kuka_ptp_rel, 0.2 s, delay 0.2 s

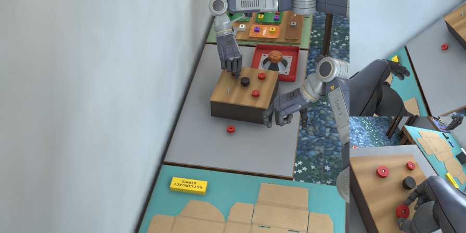R joints 21 84 -75 31 111 -101 -102, 587 -166 99, 0 1 -100, -42 91 0, 14, tips 15 25 125, 15 66 126, 6 43 74, -10 40 66, -21 39 60. L joints 57 82 -65 130 64 -100 62, 402 185 191, 0 0 -100, -100 0 0, 84, tips 15 3 125, 24 -96 125, 7 -96 125, -10 -40 66, -21 -39 59. Torso joints 511. Base. Camera 424 1342 1288, 19 -71 -67, -98 -17 -10

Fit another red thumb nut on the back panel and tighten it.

R: PTP_REL {A1 8.82, A2 -1.87, A3 -1.58, A4 15.91, A5 -5.54, A6 14.80, A7 25.44}
R: GRIP(0.0)
R: SET_thumb({thumb_x 1.0, thumb_y 6.3, thumb_z -2.3})
R: SET_index({index_x 0.9, index_y -7.1, index_z -2.3})
R: SET_middle({middle_x 0.0, middle_y 0.0, middle_z -1.0})
R: SET_ring({ring_x 0.0, ring_y 0.1, ring_z -1.5})
R: SET_little({little_x 0.0, little_y 0.0, little_z -1.1})
L: PTP_REL {A1 0.23, A2 -0.29, A3 -0.35, A4 0.12, A5 -0.35, A6 0.23, A7 -0.11}
L: GRIP(83.9)
SET_torso({t1 1.6})
